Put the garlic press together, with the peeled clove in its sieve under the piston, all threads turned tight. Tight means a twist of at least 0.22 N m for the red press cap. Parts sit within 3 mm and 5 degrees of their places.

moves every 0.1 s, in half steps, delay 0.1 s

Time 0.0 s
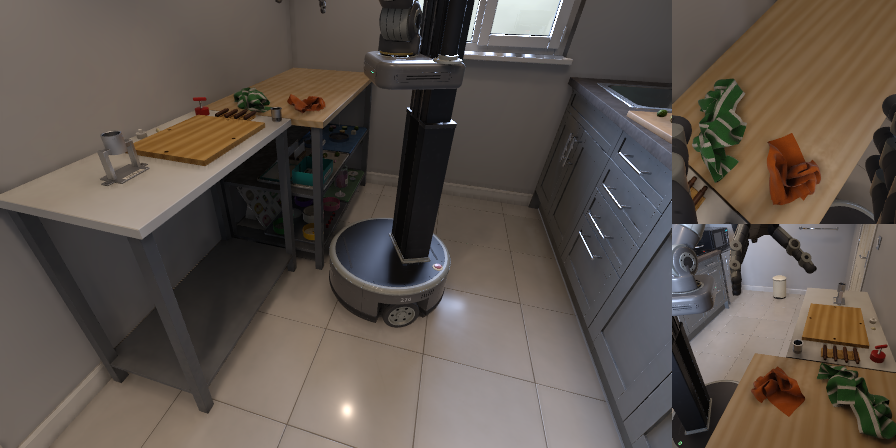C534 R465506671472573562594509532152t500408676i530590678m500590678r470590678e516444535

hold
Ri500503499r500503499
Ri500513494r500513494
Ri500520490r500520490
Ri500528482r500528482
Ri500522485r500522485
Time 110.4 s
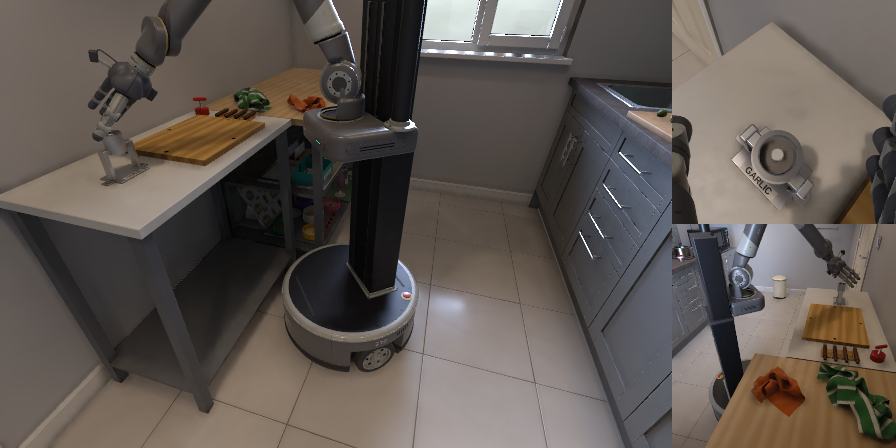C534 R343572481433570475459493591149t500412677i530585679m500584679r470585679e467464518

R502474517503494497500t500509499i500490500m500489500r500489500
R501490539504484493500t500507500i500489500m500489500r500489500e502498511
R499498566505472489500t500507500i500489500m500489500r500489500e489504528
R500500580505462487500t500507500i500489500m500489500r500489500e478510540
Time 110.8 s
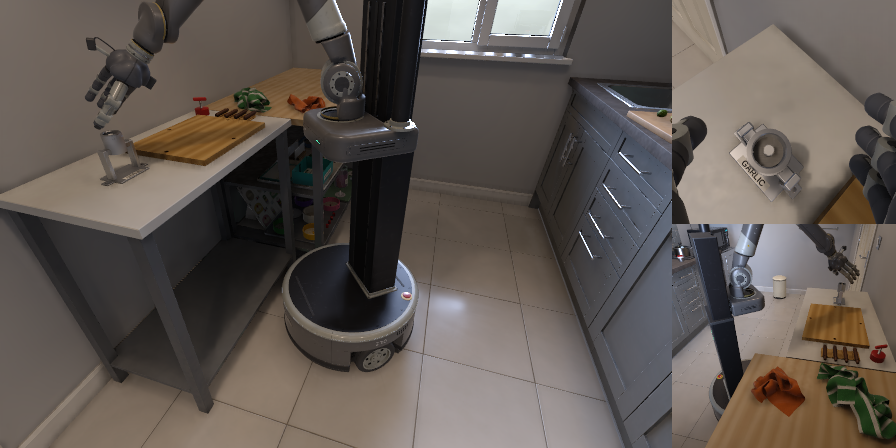C534 R344567487439574471450492587124t500423676i530571679m500570679r470571678e469463519

R502504591507456487500t500507500i500489500m500489500r500489500
R502508597509452488500t500508500i500489500m500489500r500489500
R503508601511452488500t500508500i500489500m500489500r500489500
R503510601511452488500t500509499i500489500m500489500r500488500
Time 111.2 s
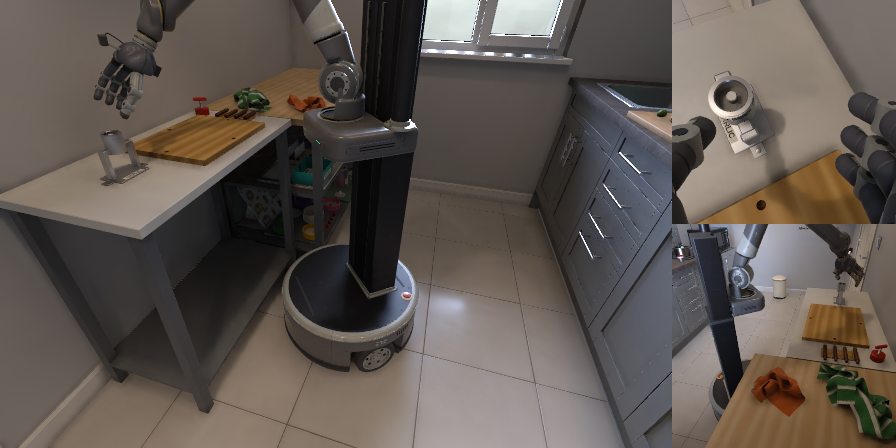C534 R345568507458581459424493564103t500431677i530558678m500557678r470558678e460468529

R503510603512450491500t500510499i500489500m500490500r500490500
R500512605514450491500t500510500i500495500m500495500r500495500
R502512605514450493500t500511500i500496500m500497500r500497500
R503512603514448493500t500511500
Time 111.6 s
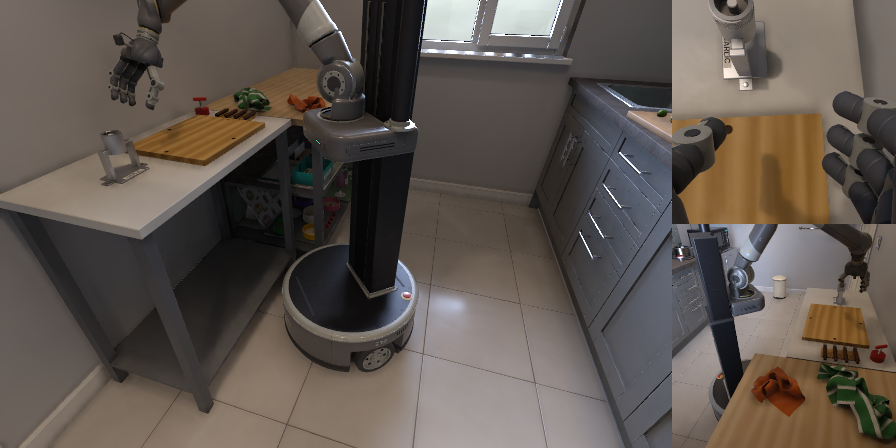C534 R346570530480587456405494531083t500441676i530548678m500547678r470548678e449477541

R502512605515448495500t500499500i500499500
R503514603517448498500t500502500i500497500m500497500r500497500
R505514602516448500500i500500499m500500499r500500499
R503512601516448502500t500505500i500498500m500499500r500499500
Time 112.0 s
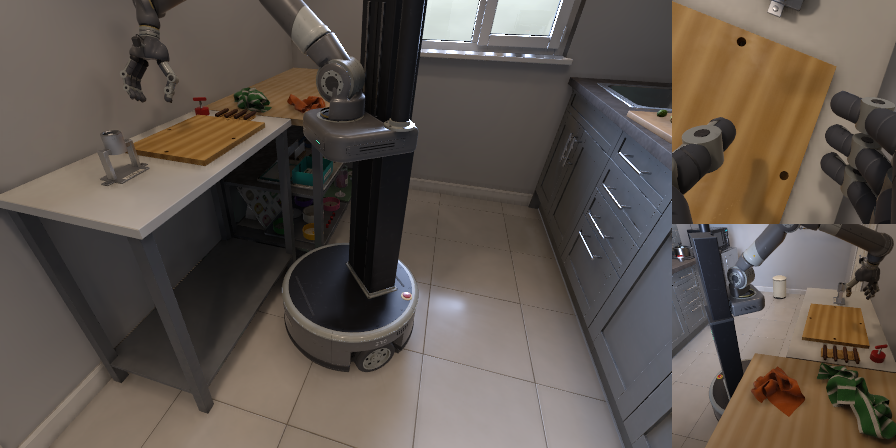C534 R348573554499593462401495490077t500446676i530546678m500546678r470546678e439490550

R503514601516448502500t500503500i500501500m500501500r500501500
R505514602516448504500t500500499
R505514602515448506500t500503500i500499500m500498500r500498500
R505514602515448508500i500501500m500500499r500501500
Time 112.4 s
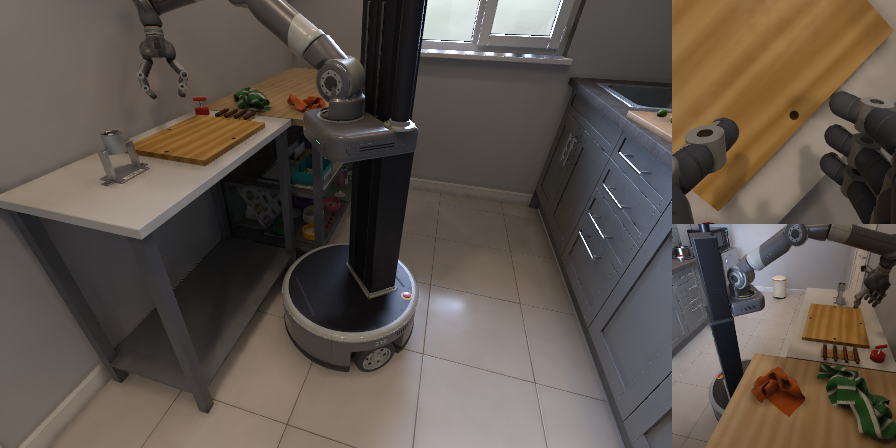C534 R349576577509596475413496451074t500448676i530546678m500546678r470546678e433501557

R505516602515448508500t500503500i500499500m500499500r500499500
R505516602514448509500i500501500m500501500r500501500
R507514602512448511500
R507514602509448512500
